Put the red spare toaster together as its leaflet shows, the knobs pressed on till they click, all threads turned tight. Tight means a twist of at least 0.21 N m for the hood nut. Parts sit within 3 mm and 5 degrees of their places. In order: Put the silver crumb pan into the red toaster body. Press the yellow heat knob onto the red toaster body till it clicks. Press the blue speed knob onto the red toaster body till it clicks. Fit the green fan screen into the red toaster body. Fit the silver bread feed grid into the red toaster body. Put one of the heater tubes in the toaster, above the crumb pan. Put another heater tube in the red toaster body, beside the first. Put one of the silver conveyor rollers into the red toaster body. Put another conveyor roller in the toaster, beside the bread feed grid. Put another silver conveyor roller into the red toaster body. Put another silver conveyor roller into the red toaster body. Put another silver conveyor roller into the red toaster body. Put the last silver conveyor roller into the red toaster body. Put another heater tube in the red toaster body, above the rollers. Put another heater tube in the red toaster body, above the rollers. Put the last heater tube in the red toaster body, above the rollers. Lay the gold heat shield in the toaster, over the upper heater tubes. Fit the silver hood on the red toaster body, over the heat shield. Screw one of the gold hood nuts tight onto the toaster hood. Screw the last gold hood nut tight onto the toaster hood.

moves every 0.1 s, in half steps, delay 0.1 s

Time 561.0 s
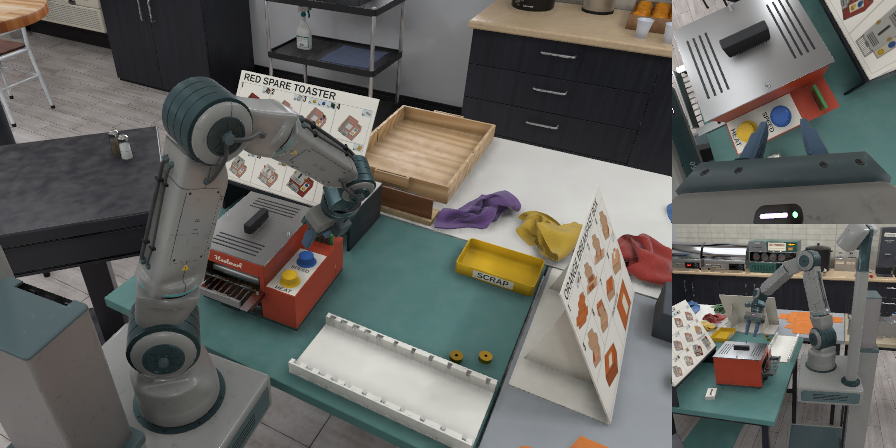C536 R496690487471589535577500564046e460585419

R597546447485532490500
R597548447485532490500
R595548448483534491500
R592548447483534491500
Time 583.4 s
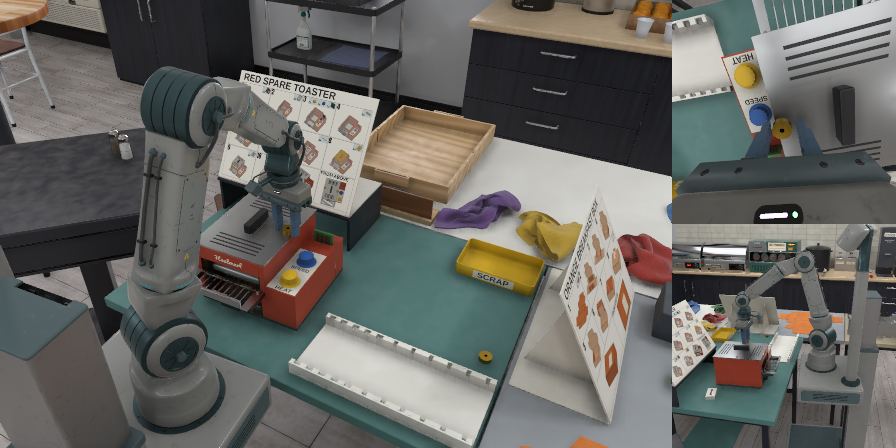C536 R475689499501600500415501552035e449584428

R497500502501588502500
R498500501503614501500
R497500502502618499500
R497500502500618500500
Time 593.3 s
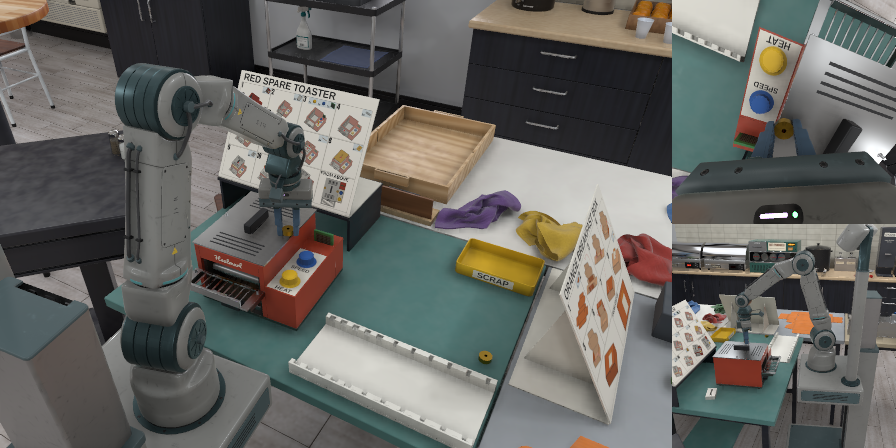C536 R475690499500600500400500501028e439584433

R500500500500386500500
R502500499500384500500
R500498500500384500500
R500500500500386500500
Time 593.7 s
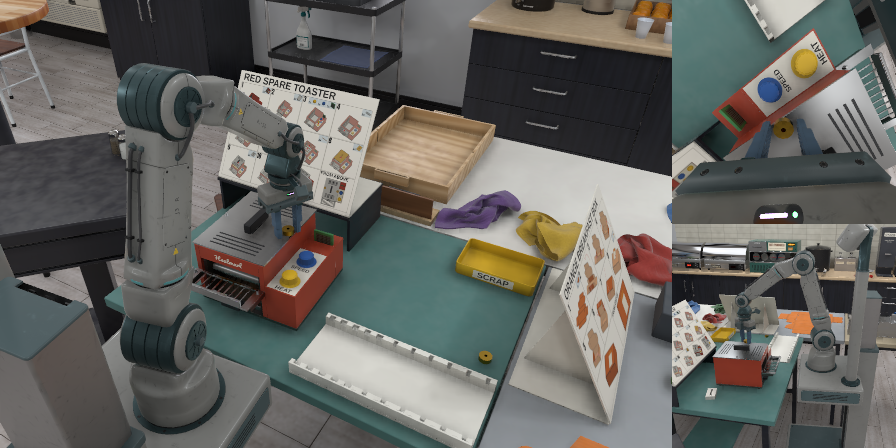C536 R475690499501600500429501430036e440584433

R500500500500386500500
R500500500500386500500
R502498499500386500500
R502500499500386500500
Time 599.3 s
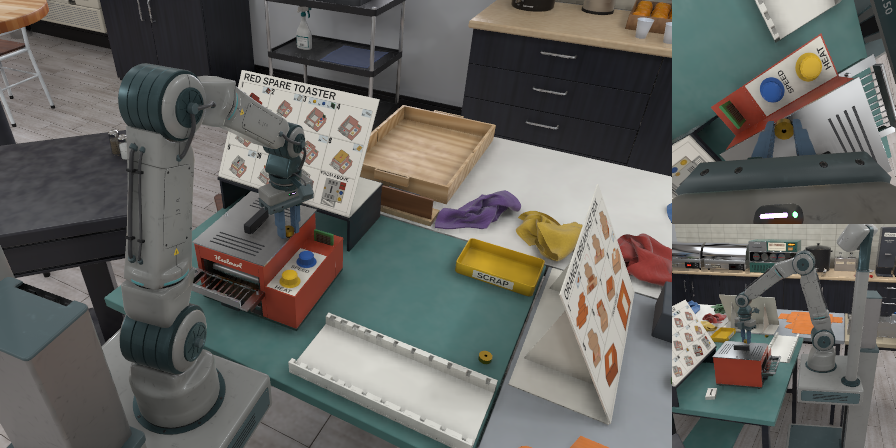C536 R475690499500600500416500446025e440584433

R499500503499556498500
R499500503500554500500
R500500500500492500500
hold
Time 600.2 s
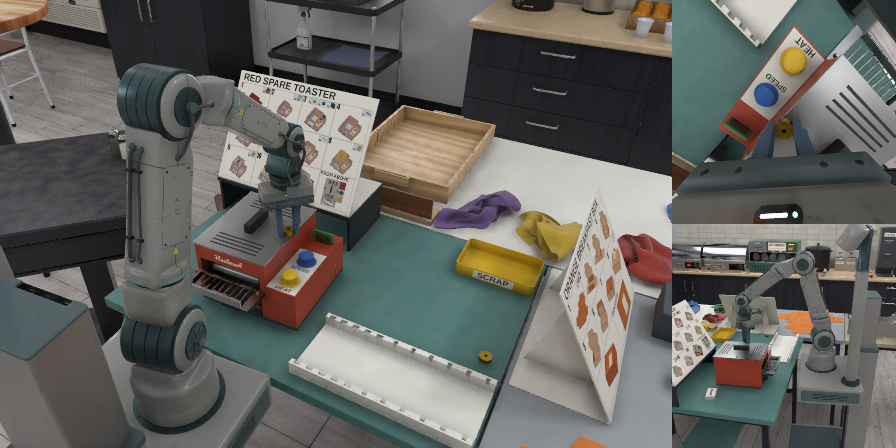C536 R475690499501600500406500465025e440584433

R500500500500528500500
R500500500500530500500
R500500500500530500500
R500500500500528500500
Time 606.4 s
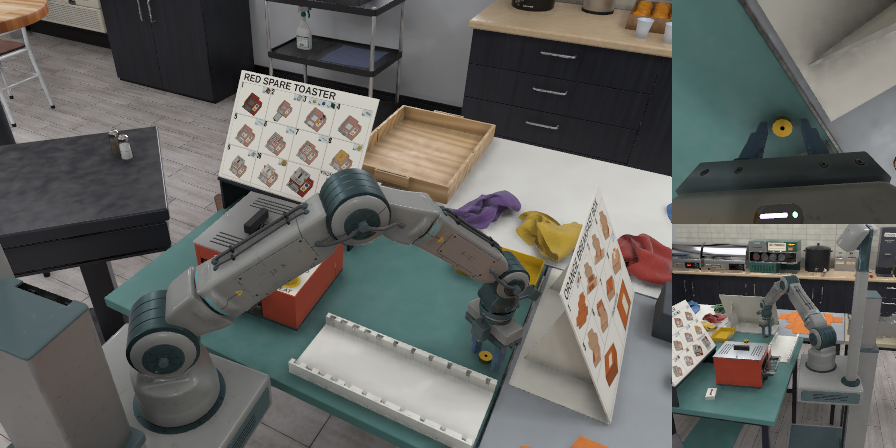C536 R581733444501600500552500414047e509624426

hold
R500500500500500500469
hold
hold
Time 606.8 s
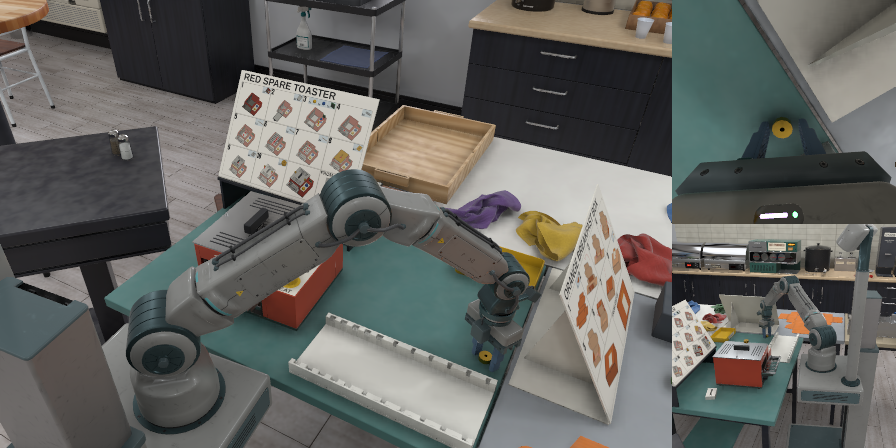C536 R581733444501600500552500414025e509624426

hold
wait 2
R498486501
R495470503
R481454511500492500500
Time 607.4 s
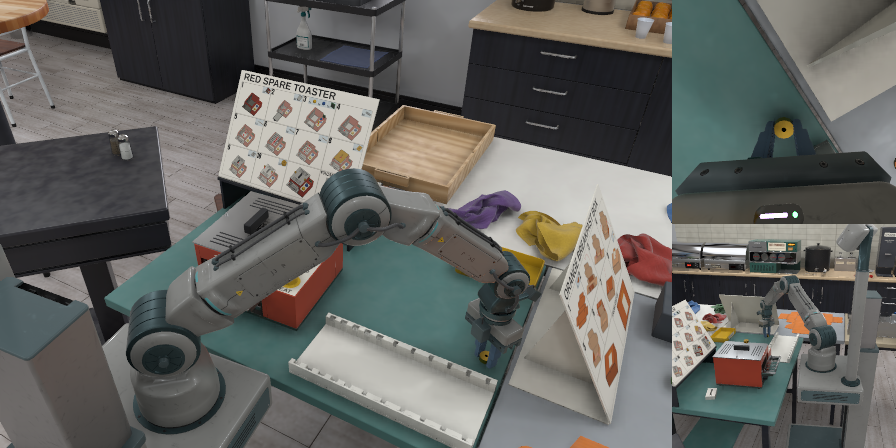C536 R581730444501600500552500414025e508623426

R463446519500482500500
R439440530500472500500
R422440537500464500500
R416442543500462500500
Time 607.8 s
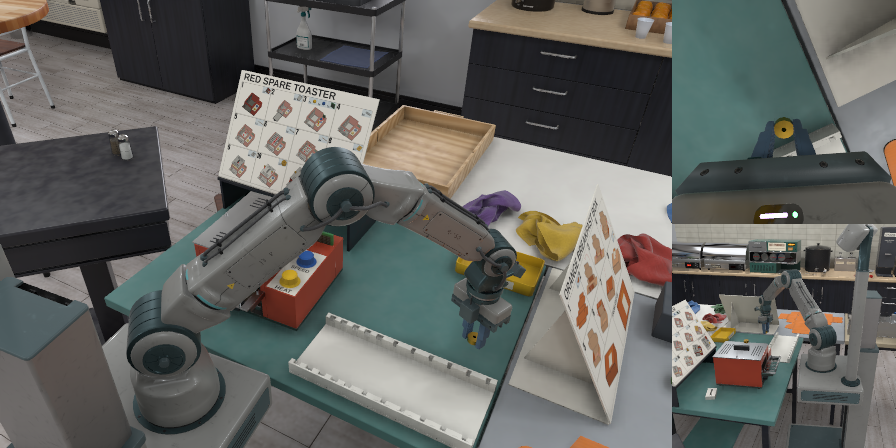C536 R570719449501600500566499425025e499611426

R415444544498460501500
R415442541498460501500
R415442544501460502500
R416442543501462502500
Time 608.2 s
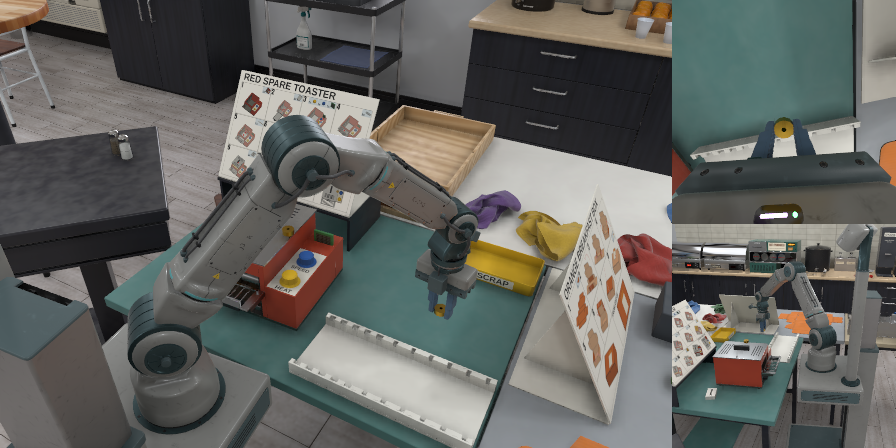C536 R550705460501600501586499449025e485599426

R415444541498462501500
R415446544498462501500
R413448545500462500500
R415452544501462502500
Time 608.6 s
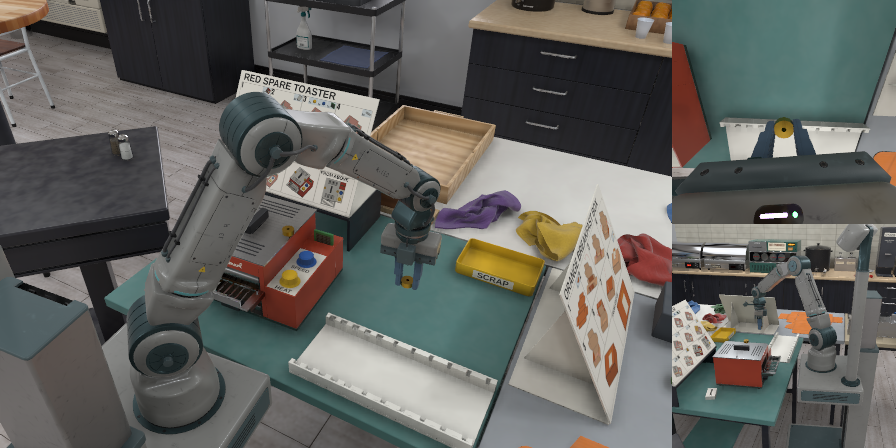C536 R535696467501600500596499471025e472591425

R412454543501460502500
R413458545498460501500
R410462544498462501500
R411466546500462500500
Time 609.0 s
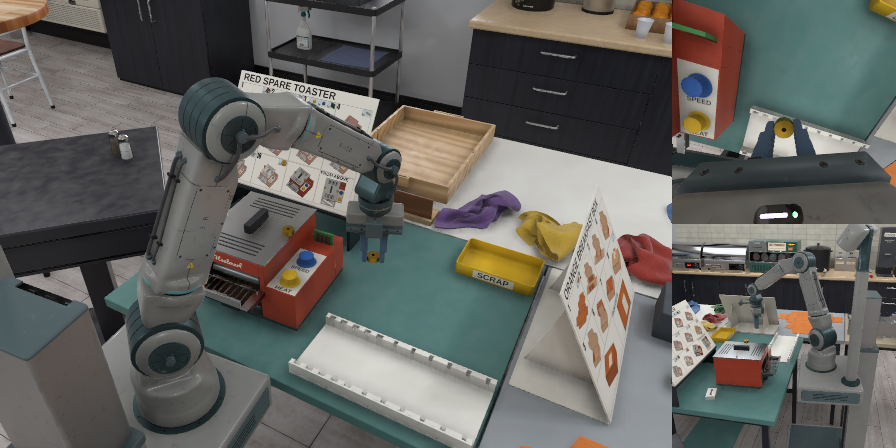C536 R517687477501600500600499498025e460586424

R409470547501462502500
R408472545500460500500
R409476547498460501500
R408480548500460500500
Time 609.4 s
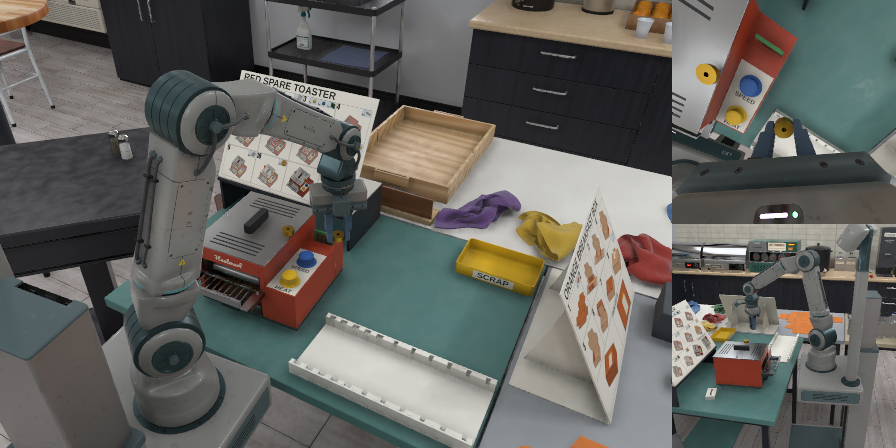C536 R499681486501600500597499526025e450583423

R406484549501462502500
R405486547500462500500
R405488547498462501500
R406494549500462500500
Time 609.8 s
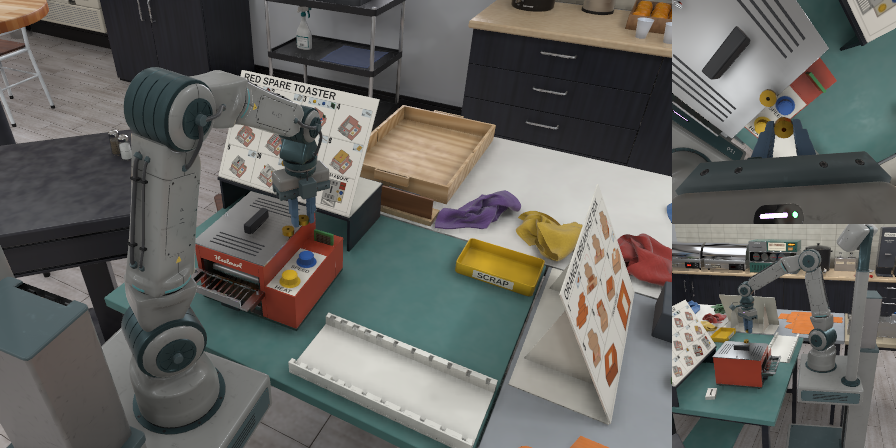C536 R479678496501600500586499551025e445582423

R404496550500462500500
R404498550500460500500
R402500551501460502500e508506523
R404502550501462502500
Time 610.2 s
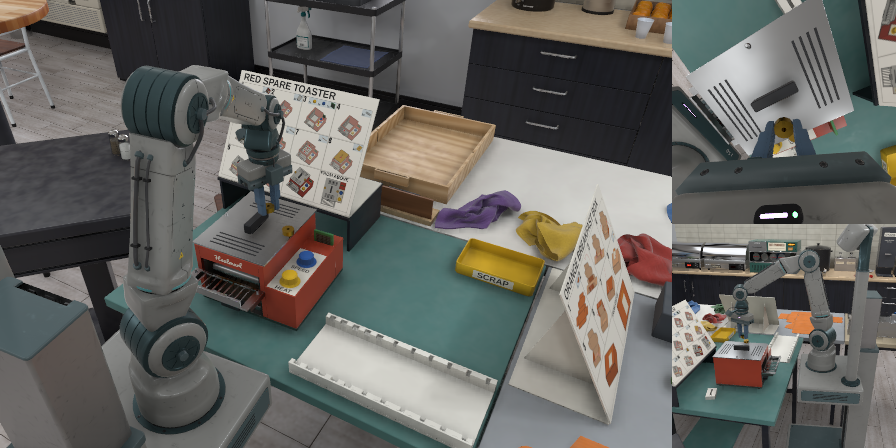C536 R459678506501600500569499573025e444583427

R406502549500462500500
R413500545500466500500
R425500538500470500500
R449500527501480502500
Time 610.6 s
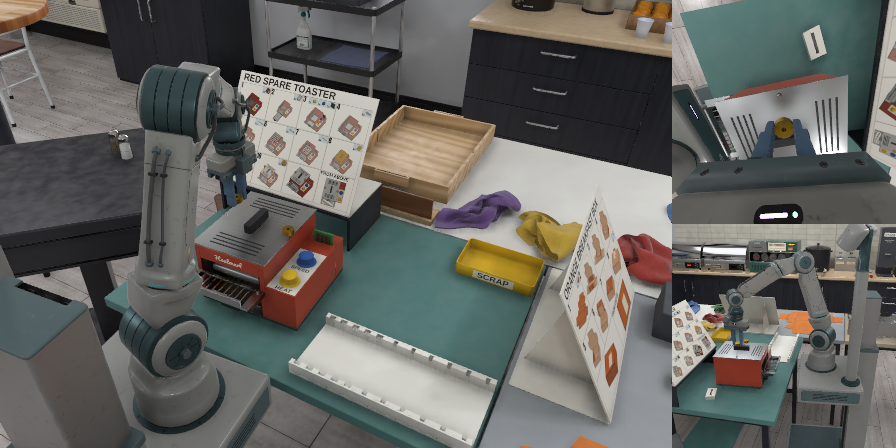C536 R442678516501600500549499587025e446585434

R468500516501488502500
R486500508500494500500
hold
hold
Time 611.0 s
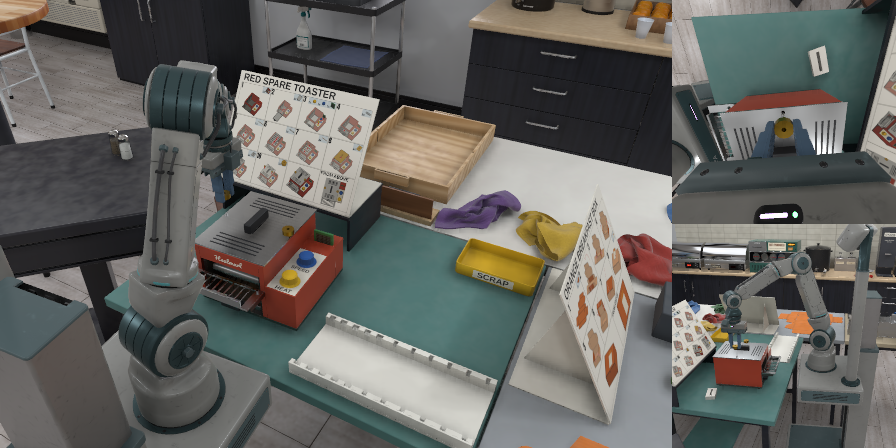C536 R437678518501600500544499590025e446586437

hold
hold
R500508500
R499518498
R499532498
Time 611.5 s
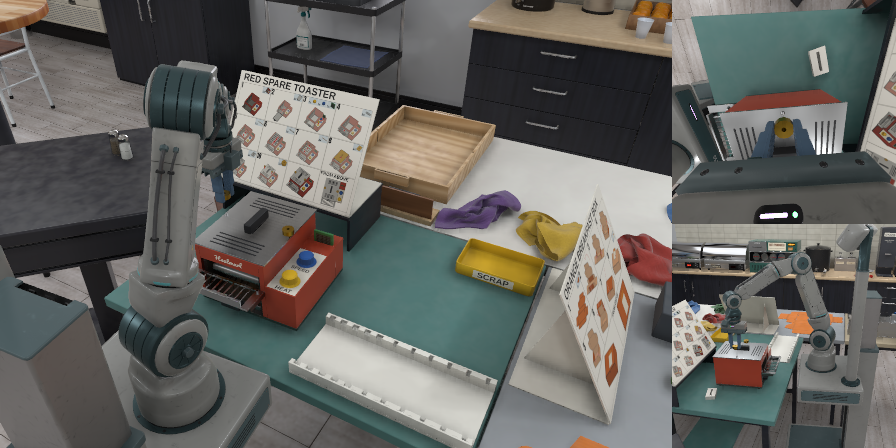C536 R437679518501600500544499590025e446586437

R501536497
R502532499
R500522500501498502500
R500510500
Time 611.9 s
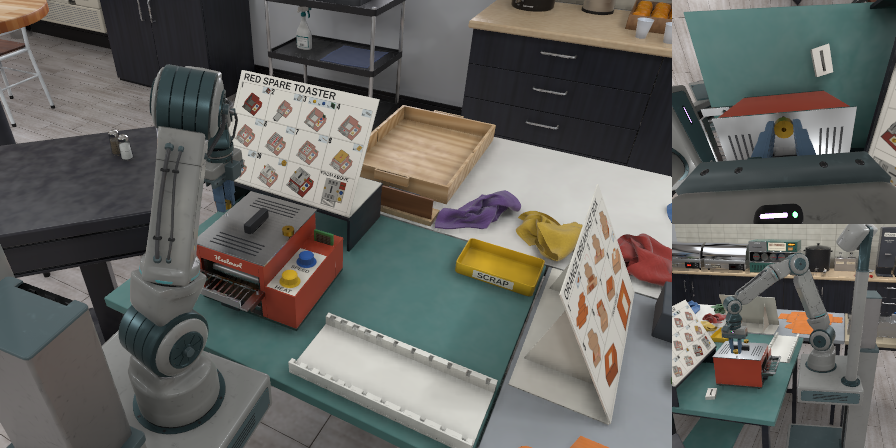C536 R437686518501600500543500590025e448587440

R500502500
hold
hold
R500500500
R500502500
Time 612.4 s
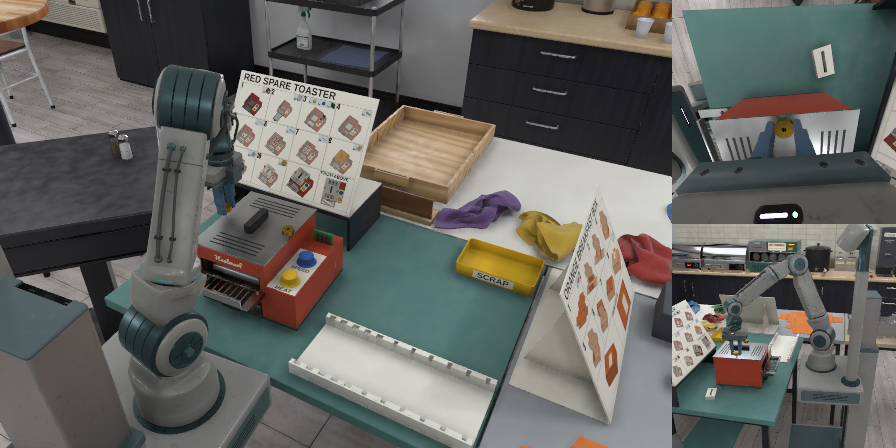C536 R437687518500600500543500590025e448587440

R500504500
R500506500
hold
R500506500
hold
R500504500
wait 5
R500506500
hold
hold
R502506499
hold
R501506497
R499506498
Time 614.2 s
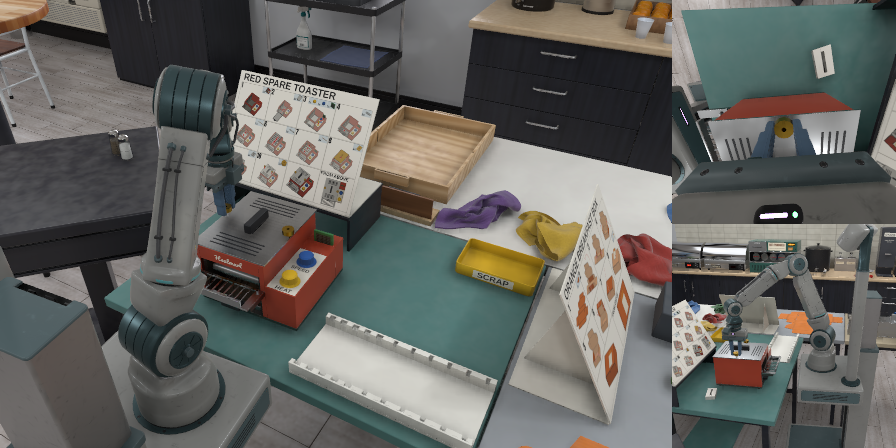C536 R437687518500600501543499590025e448587440

hold
R497506499
R498506501
hold
R499506503500500500500
hold
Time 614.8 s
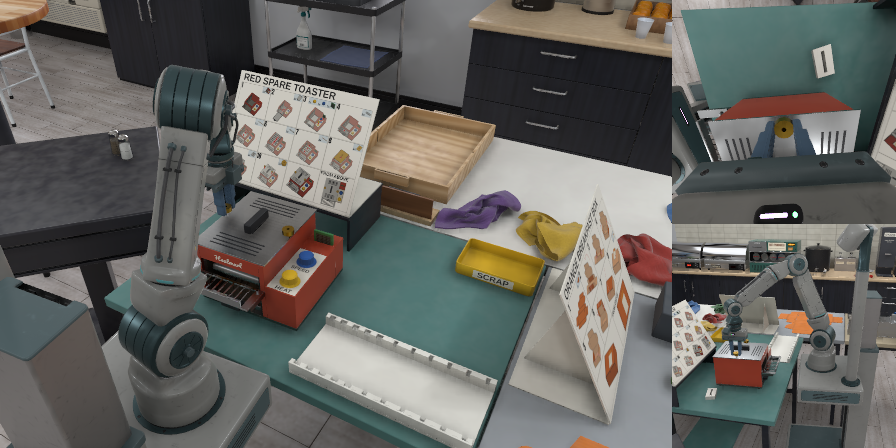C536 R437687518501600500543499590025e448587440

R502506503
hold
R504506502
R504504500
R505506497
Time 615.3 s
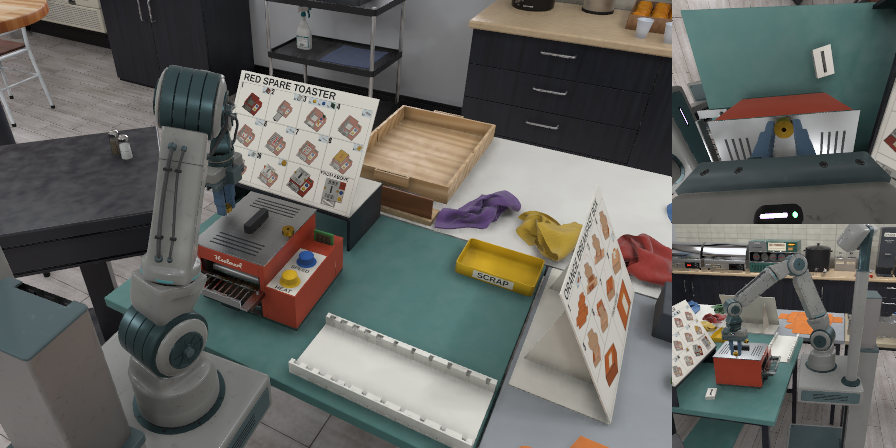C536 R437687518500600500543499590025e448587440

hold
R501506495
R501506493
R498506492
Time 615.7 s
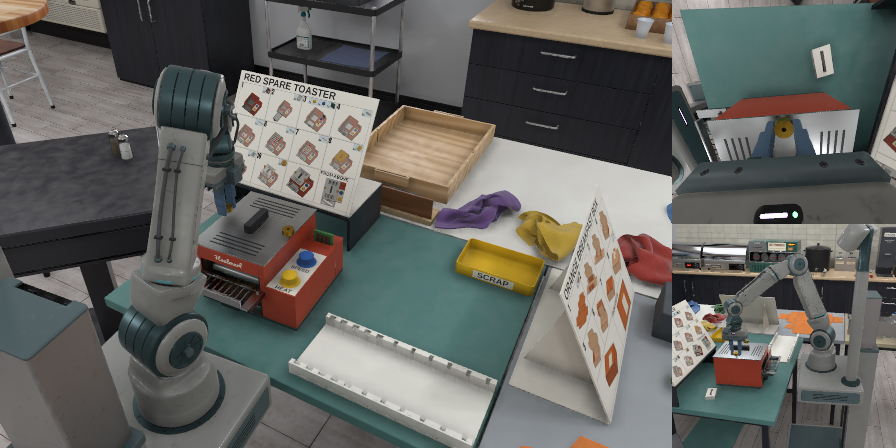C536 R437687518500600501543499590025e448587439

hold
hold
R500502500
R500504500
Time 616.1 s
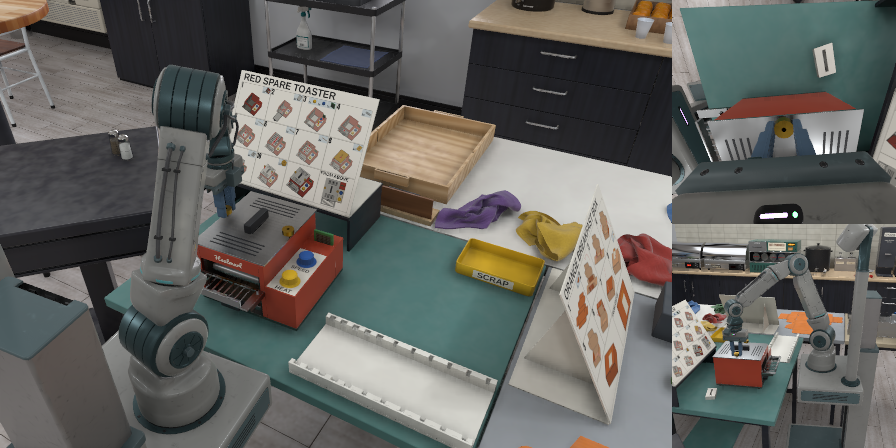C536 R437688517501600501543499590025e448587440

R500506500
R500506500
hold
R500508500
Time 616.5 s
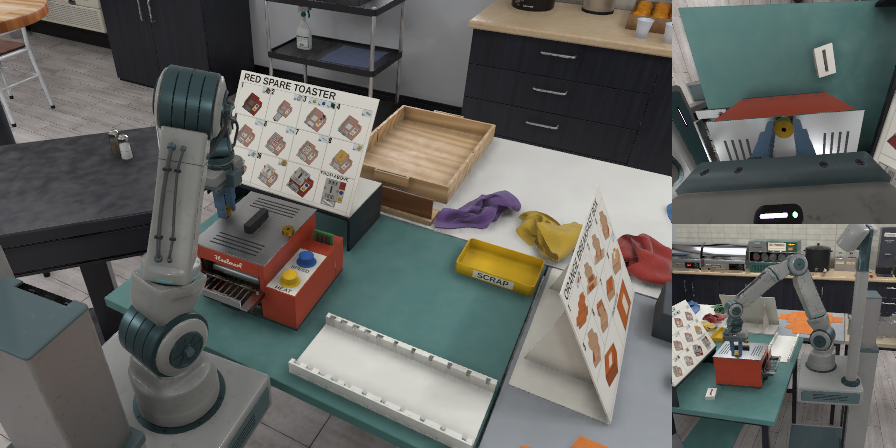C536 R437689517501600501543499590025e448587440

hold
hold
R500506500
R500506500502500499500
hold
R500500500500500500500
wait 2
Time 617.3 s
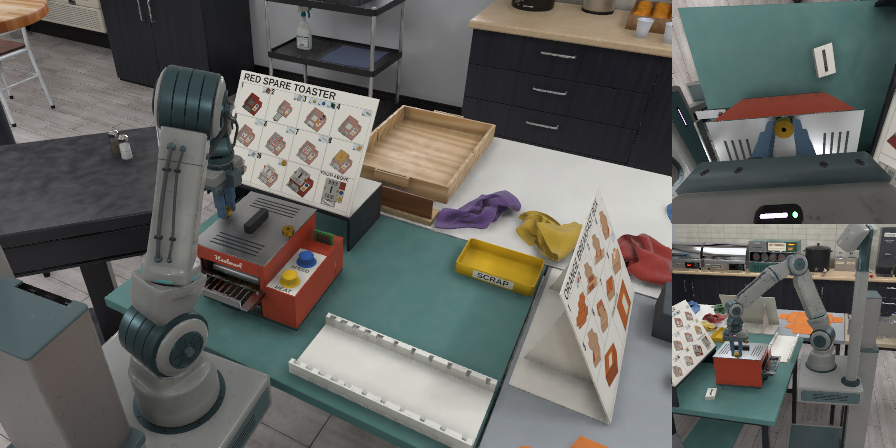C536 R437689517501600501543499590025e448587440

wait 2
R500500500500504500500
R500500500500534500500
R500500500500570500500
R500500500500592500500
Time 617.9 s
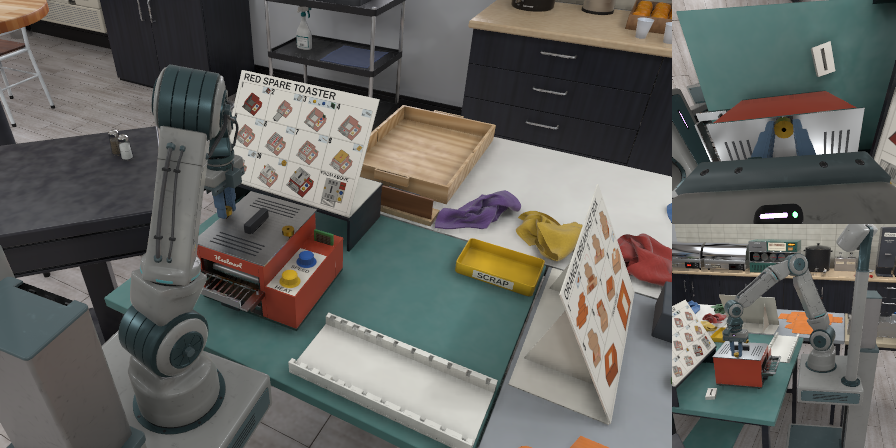C536 R437689517501600501556499583025e447587440

R500500500501598502500
R501500502501598502500
R501500502500598500500
R501500502502598499500
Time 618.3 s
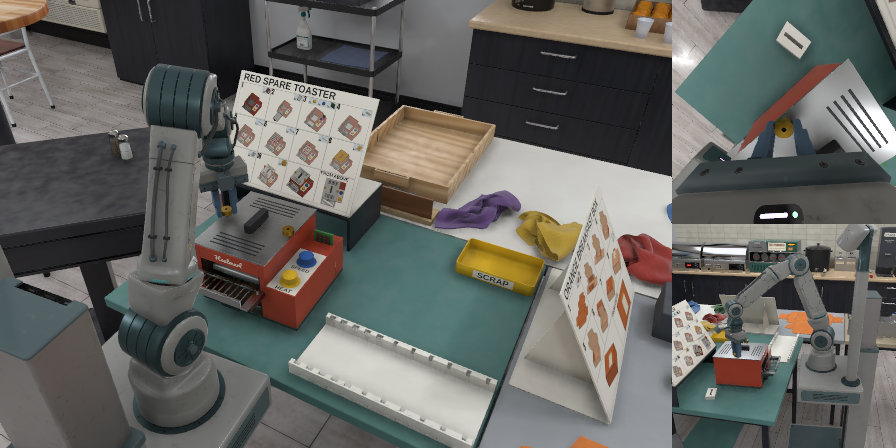C536 R437689517501600500596499529025e443586440

R501500502502600499500
R501500502502598499500
R501500502502598499500
R501500502503598501500
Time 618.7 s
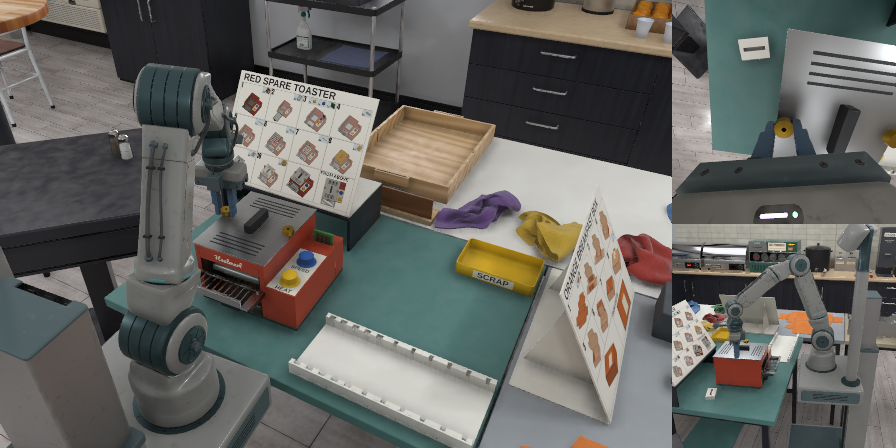C536 R437689517501600500592499461025e440586440

R501500502501598502500
R503500501500598500500
R503500501500598500500
R503500501500598500500
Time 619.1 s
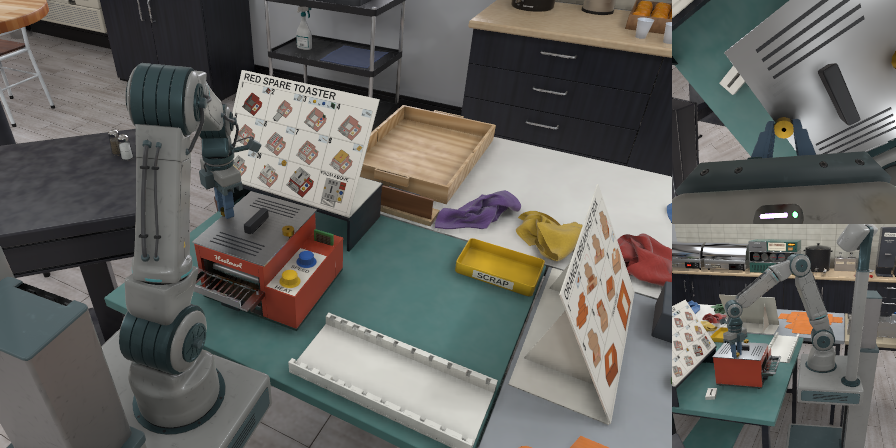C536 R437689517500600500546500411025e438586440

R502500499500598500500
R502500499500598500500
R502500499501598502500
R502500499503600501500
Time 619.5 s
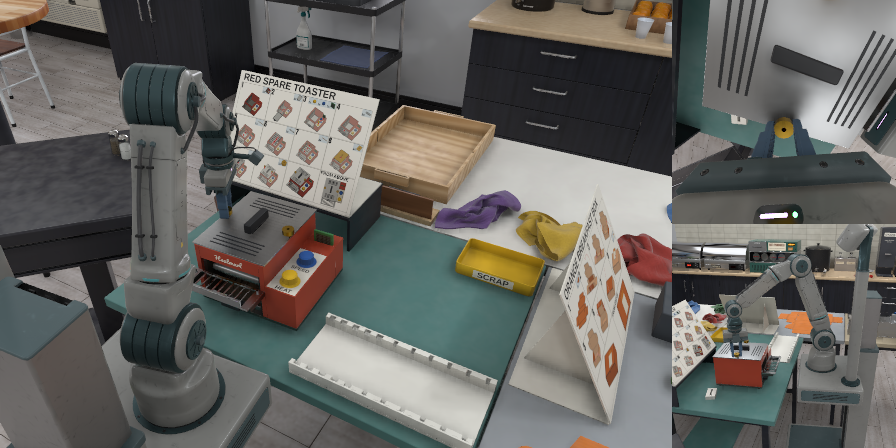C536 R437689517500600500479500402025e436586440

R502500499502598499500
R502500499500598500500
R501500497500584500500
R501500497500548500500
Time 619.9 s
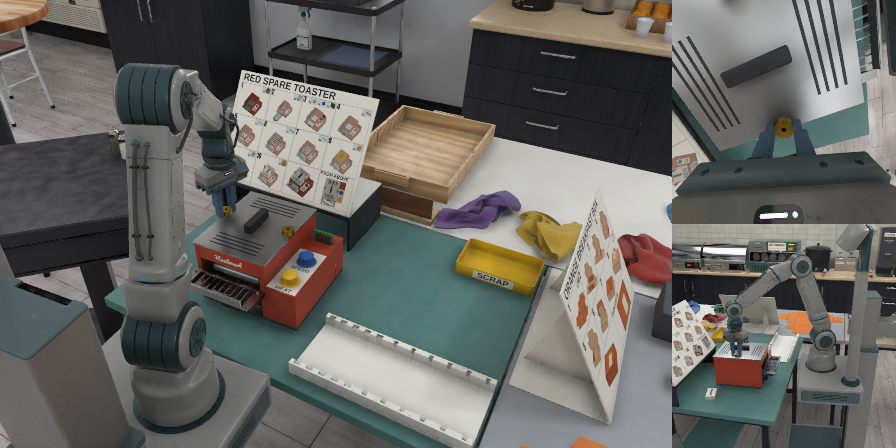C536 R437689517500600501422500438025e434586440

R501500497500516500500
hold
hold
R501500497500454500511
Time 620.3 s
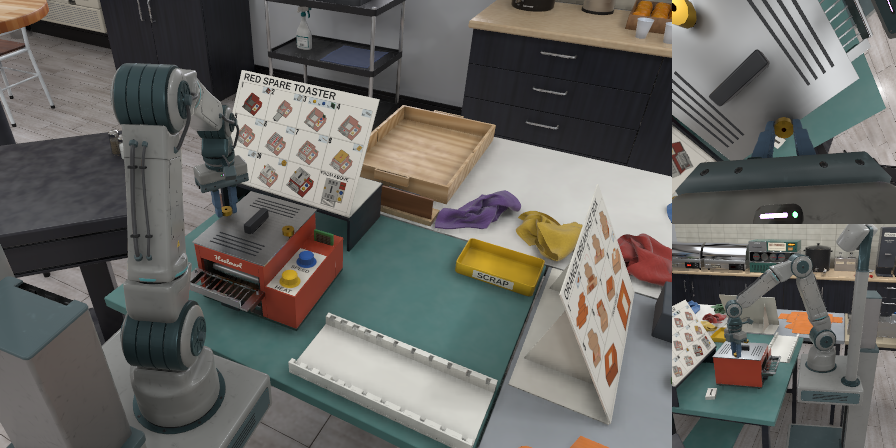C536 R437689517500600501414501449025e434586440

R501500497499408498500
R502500499501384497500
R500500500500382500500
R500500500500382500500
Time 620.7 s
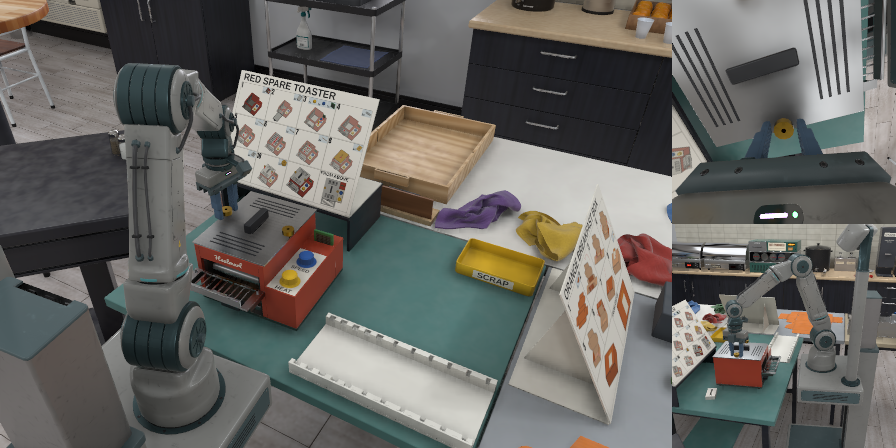C536 R437689517501600501458501409036e435586440

R500500500500382500500
R500500500500384500500
R500500500500384500500
R500500500500382500500
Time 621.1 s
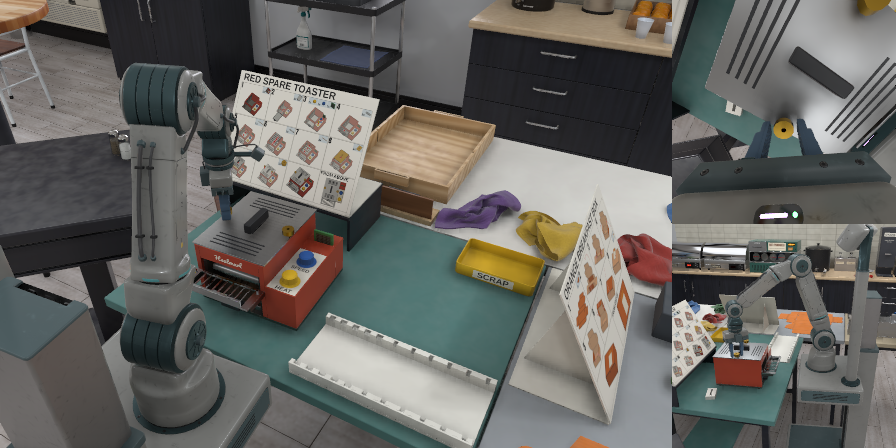C536 R437689517500600501538501408036e438586440

R500500500499382498500
R500500500499384498500
R500500500500384500500e520502498
R500500500500382500500
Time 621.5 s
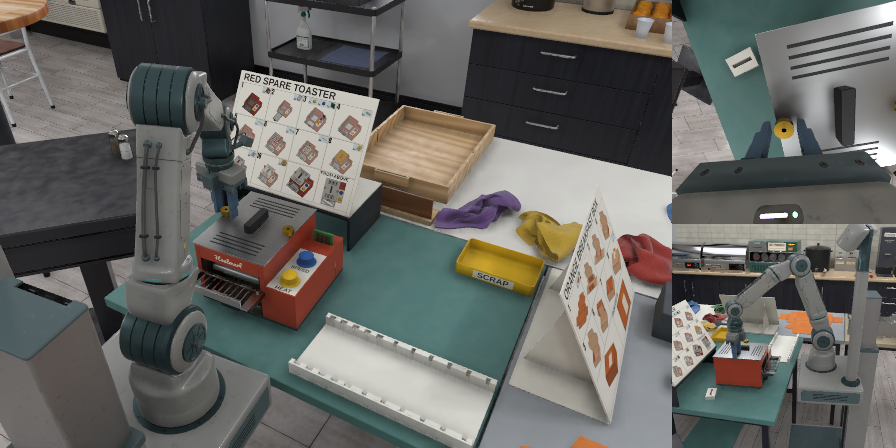C536 R437689517500600501594500465036e440586440

R502500499500382500500
R500500500500384500500
R499500498500384500500
R500500500499384498500
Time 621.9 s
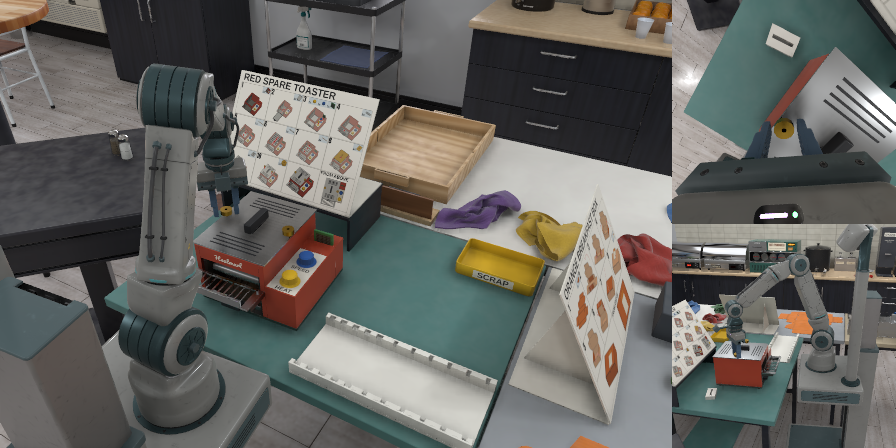C536 R437689517500600501589500545036e444586440

R500500500501382497500
R500500500500382500500
R502500499500384500500e528504500
R501500502500384500500
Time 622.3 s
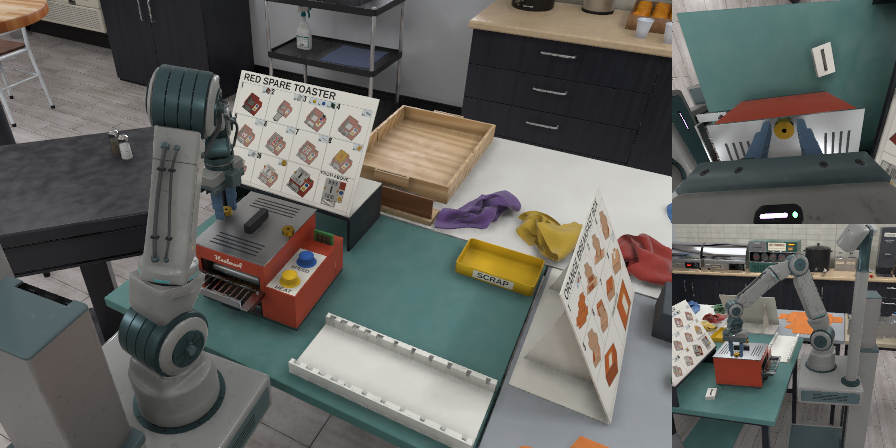C536 R437689517500600501527499596036e448587440

R500502500500384500500
R500500500500384500500
R502500499499384498500
R500500500499382498500
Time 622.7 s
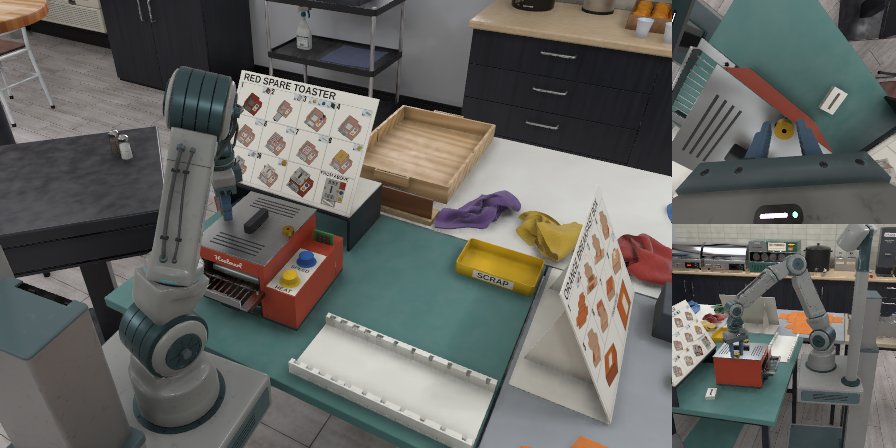C536 R437689517500600501440499580036e454589440

R500500500500382500500
R500500500500384500500
R502500499500392500500e546518504
R500500500500428500500
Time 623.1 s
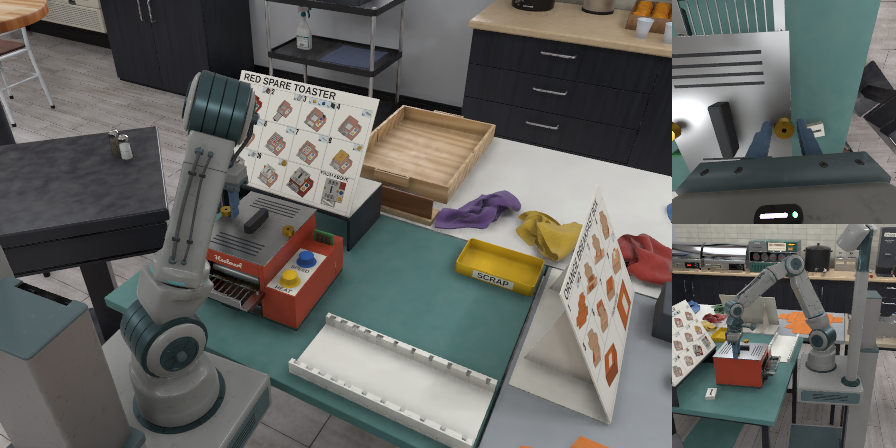C536 R437689517500600501402500521036e461591441

R500500500500478500464
R497500499500542500500
R497500499500590500500
R500500500501612502500
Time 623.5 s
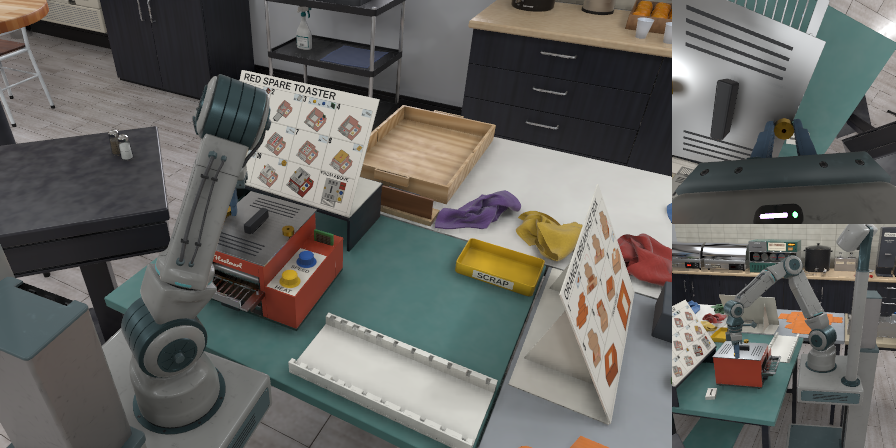C536 R437689517500600501402500519026e460591441

R500500500500616500500
R500500500500618500500
R500500500500618500500
R500500500500618500500
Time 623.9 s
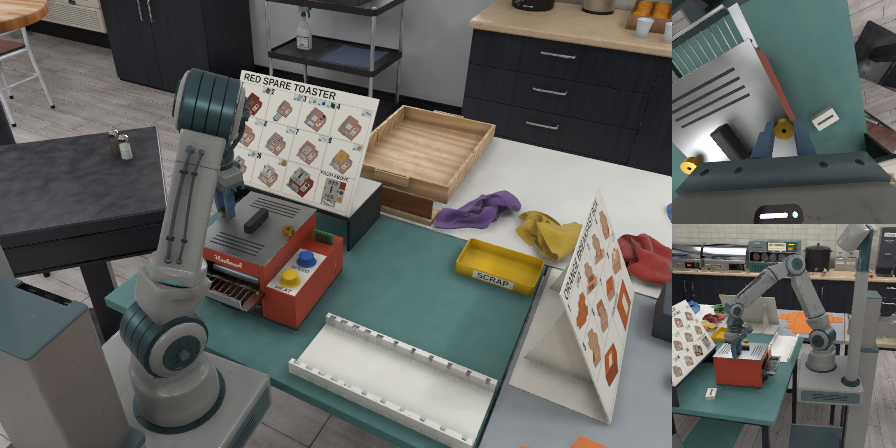C536 R437689517500600501447499585026e452588440

R500500500501616502500
R500500500501616502500
R500500500500616500500
R500500500500618500500
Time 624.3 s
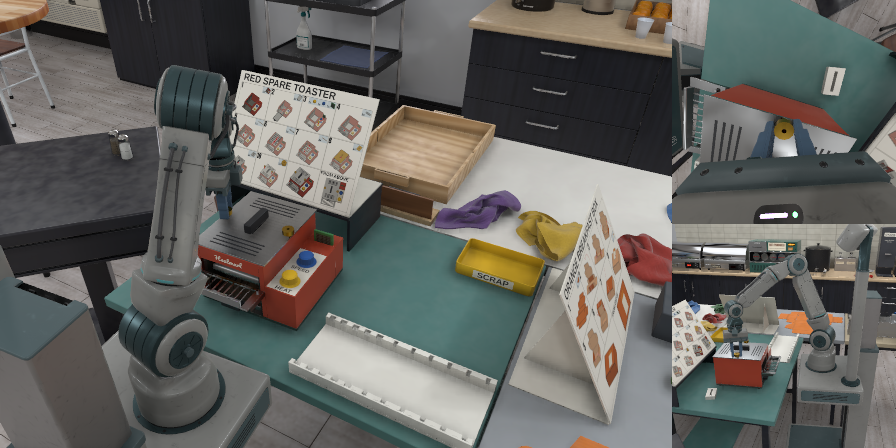C536 R437689517500600501526499597026e447587440

R499500498500618500500
R499500498500618500500
R499500498500616500500
R499500498501616502500
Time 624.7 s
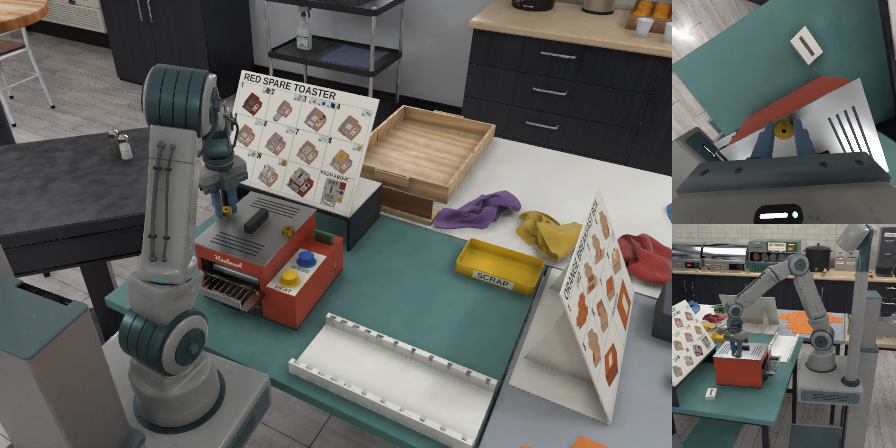C536 R437689517500600501589499547026e443586440

R499500498501616502500
R499500498500618500500
R499500498500618500500
R499500498501616502500
